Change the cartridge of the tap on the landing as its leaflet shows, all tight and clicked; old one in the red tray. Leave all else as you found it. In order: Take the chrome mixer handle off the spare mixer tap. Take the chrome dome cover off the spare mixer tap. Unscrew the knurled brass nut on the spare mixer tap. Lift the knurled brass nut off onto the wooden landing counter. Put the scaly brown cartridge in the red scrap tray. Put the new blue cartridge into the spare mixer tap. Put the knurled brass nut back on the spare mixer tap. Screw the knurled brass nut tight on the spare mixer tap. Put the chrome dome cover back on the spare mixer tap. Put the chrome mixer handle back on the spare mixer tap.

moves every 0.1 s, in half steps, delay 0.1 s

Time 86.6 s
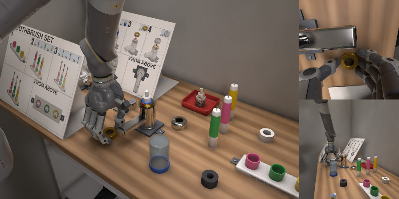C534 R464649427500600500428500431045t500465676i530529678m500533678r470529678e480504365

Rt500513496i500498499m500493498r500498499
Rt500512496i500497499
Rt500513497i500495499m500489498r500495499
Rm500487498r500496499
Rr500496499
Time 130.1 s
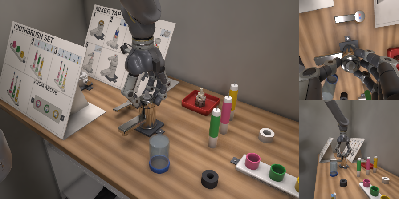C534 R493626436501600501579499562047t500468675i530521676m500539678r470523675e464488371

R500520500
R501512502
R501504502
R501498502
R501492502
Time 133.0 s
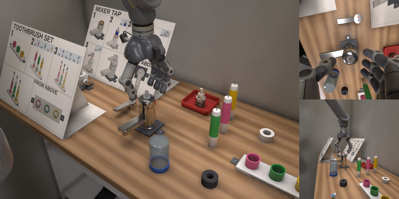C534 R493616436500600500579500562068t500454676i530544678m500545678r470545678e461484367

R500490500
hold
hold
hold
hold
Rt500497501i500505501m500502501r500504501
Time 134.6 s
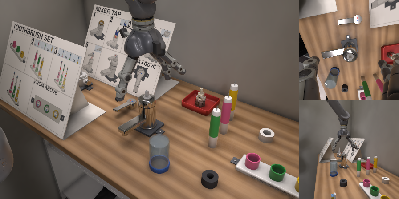C534 R493613436500600500578500563152t500409676i530620661m500590678r470625657e460483366

R495432512500456500500t500511500m500488500
R486422530500446500500t500509500m500489500
R475434553500440500500t500508500m500488500
R466460574498438501500t500506500m500489500
R461488586498440501500t500506499m500489500
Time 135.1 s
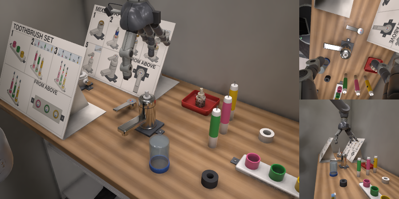C534 R489595444500600501540499592121t500424677i530619662m500569678r470625657e456479363

R461512586500440500500t500507499m500488500e523540551
R465538575500440500500t500508499m500488500e527548550
R475564556500440500500t500509500m500488500e530552548
R483584536502440499500t500509500m500488500e533552538
R492594515502440499500t500509500m500488500
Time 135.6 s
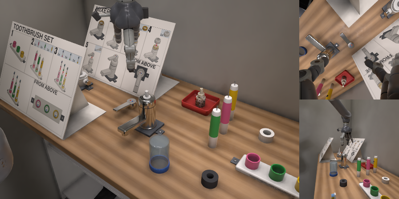C534 R480605464500600499482501598093t500435676i530619662m500551678r470625657e462490377

R498598501503438500500t500509500m500488500
R502600499503438500500t500510500m500495500
R502592499502444499500t500510500m500495500
R499580498502452499500t500511500
R499554498502466499500t500512500m500497500
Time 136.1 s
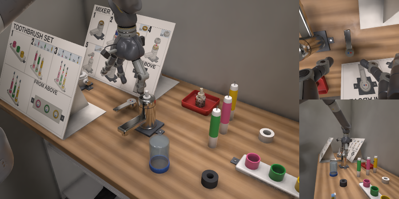C534 R480631465500600499432500573068t500448676i530619662m500539678r470625657e471505384

R500524500t500512500
R500504500t500506499i500504496m500489498r500499501
R499498498500500500500t500503500i500505495m500499500r500499500
Rt500506499i500505496m500493498r500499501
R502500499t500502500m500505501r500502498
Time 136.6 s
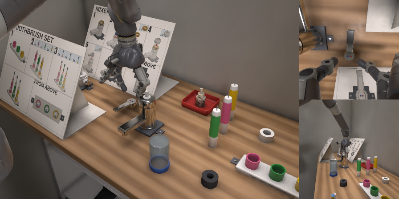C534 R479636465500600500424500565050t500459676i530619662m500533678r470623659e473509385

R501514502
R498538504500502500500i500504496m500505501r500502498
R497550503r500502498e510532512
R498546501
R500534500i500504496r500503497
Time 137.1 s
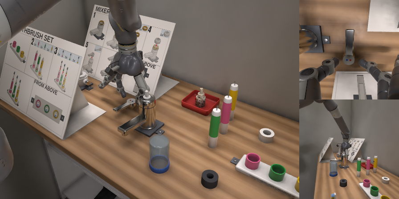C534 R479644465500600499425501566051t500461676i530622660m500536678r470622659e474514388

R500524500i500503497
R500516500
hold
hold
Ri500503497
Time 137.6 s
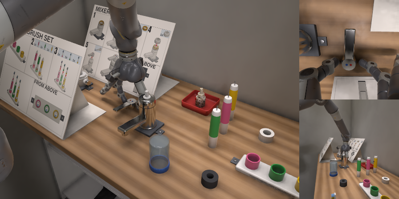C534 R479649465500600499425500566052t500461676i530621661m500537678r470622659e475518389

Rt500508500i500504496m500491500r500503497
Rt500512500m500488500
Rt500512500m500488500
Rt500504500m500499499r500503497
Rt500506498i500503497m500487496r500502498
Rt500518493i500500499m500469487r500499501
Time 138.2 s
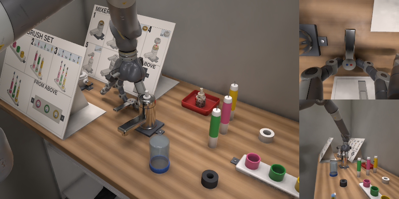C534 R479649465500600500425500566034t500470676i530620661m500528679r470621660e475517389

Rt500528487i500497503m500455477r500495504
Rt500528488i500495504r500493506
R500500500t500529488i500495504m500455477r500492506
Ri500494504m500454476r500493505
Rr500495503
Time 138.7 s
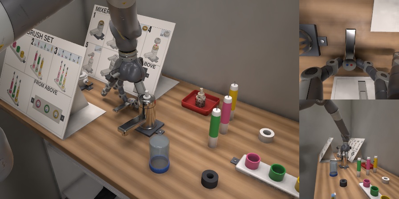C534 R479649465500600500425500566030t500472675i530614666m500526678r470613666e475517389

hold
Ri500501499
R500488500
R500466500
R500450500
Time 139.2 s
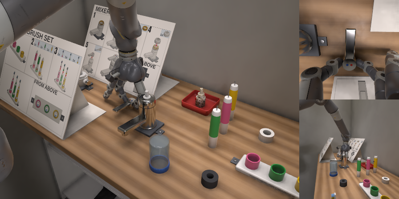C534 R479648465500600500425500566030t500472675i530603673m500526678r470603674e475517389

R500448500
R500462500
R500482500
hold
hold
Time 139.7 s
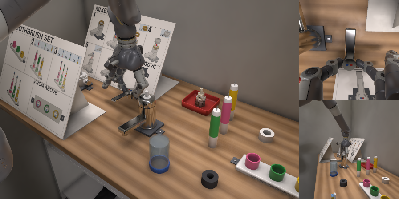C534 R479638465500600500425500566030t500472675i530603673m500526678r470603674e473510386

R500470500
R500438497
R507416486500502500500e493454464
R512414474
R523420456
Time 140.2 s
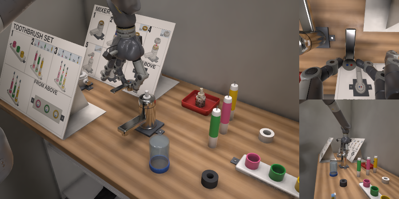C534 R480627464500600500425500566030t500472675i530603674m500526678r470602674e471504382

R530432440
R540446426498502501500
R541460419
R541476422
R535488430
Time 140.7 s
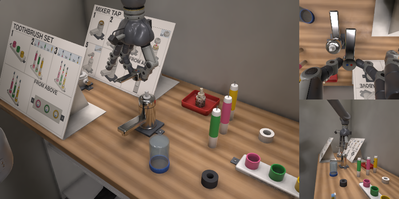C534 R489609447500600500426500567030t500472675i530603674m500526678r470602674e469490365

R525506452e508496464
R515522474
R505518490
R500506497500502500500
hold
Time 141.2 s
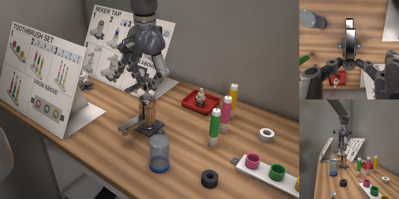C534 R495611436500600500426500567030t500472675i530603674m500526678r470602674e471488357

hold
R500506500
R500514500500502500500
R499516498
R500516500
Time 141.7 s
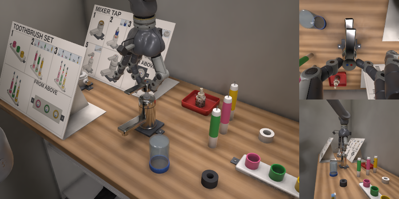C534 R495613436500600500427500568030t500472675i530603674m500526678r470602674e471489357

R500516500
R500518500
R500518500
R500512500
R500506500
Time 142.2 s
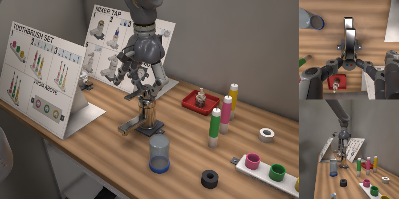C534 R494618436500600500427500568030t500472675i530603674m500526678r470602674e473491358

hold
hold
R500508500
R500514500
R500518500
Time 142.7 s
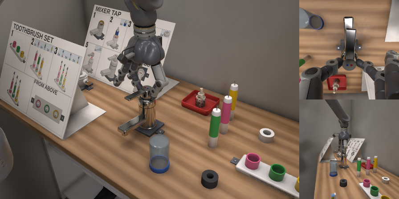C534 R494618436500600500427500568030t500472675i530603674m500526677r470602674e473491359

R500522500
hold
R500520500
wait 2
R501512502
R501502502
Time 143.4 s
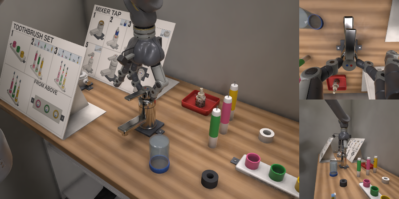C534 R494619436500600500427500568030t500472675i530603674m500526677r470602674e473492359

R501496502
R501492502
R501492502
R501492502
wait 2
R501494502
R501498502t500523492i500504498m500465485r500505497
Rt500508498i500502499m500487497r500502499
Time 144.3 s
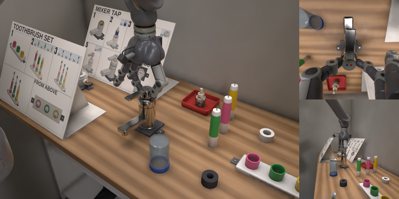C534 R494618436500600500427500568030t500472675i530603674m500526677r470603674e473492359

R501498502t500499500i500499500m500501500r500499500
Rt500498500i500498501m500502500r500499501
Rt500497500m500502500
Rt500496500i500497502m500503500
Rt500492500i500511493m500508500r500510493
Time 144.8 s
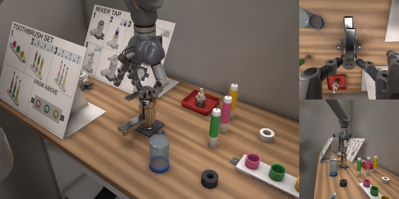C534 R495618436500600500427500568037t500469675i530603673m500529678r470603673e473491359

Ri500516489r500511492
Ri500513491m500505500r500511492
Ri500507495r500513490
Ri500506495r500511491
hold
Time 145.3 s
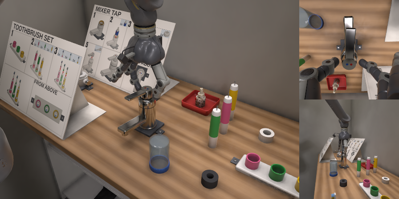C534 R494618436500600500427500568051t500461676i530617664m500536678r470619662e473491359

Ri500505496
Ri500505496r500502498
Ri500505496
R500496500
R500476500
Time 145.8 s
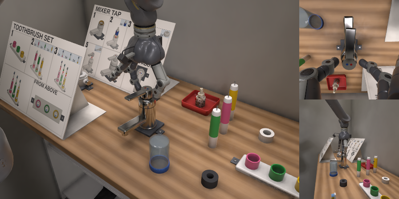C534 R494618436500600500427500568052t500461676i530623659m500536678r470624657e473491359

R500450500t500496500m500505500
R499430498t500491500i500501499m500509500
R499424498e476472478
R500432500
R500448500
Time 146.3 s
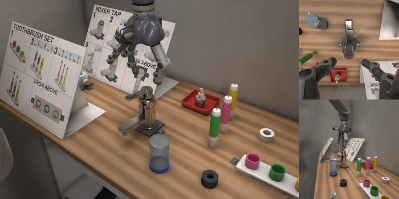C534 R494602436500600501427500568066t500454676i530625657m500544678r470625657e468485355

R500472500
hold
hold
hold
hold
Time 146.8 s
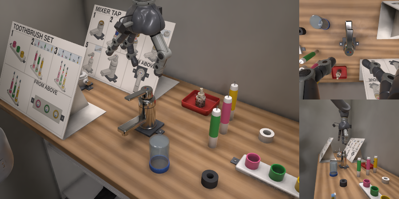C534 R494597436500600500427500568069t500453676i530625657m500545678r470625657e465482353

hold
hold
hold
hold
hold
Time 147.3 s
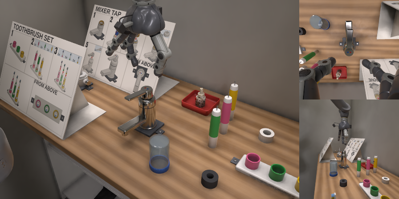C534 R494597436500600500427500568069t500453676i530625657m500545678r470625657e465483353

hold
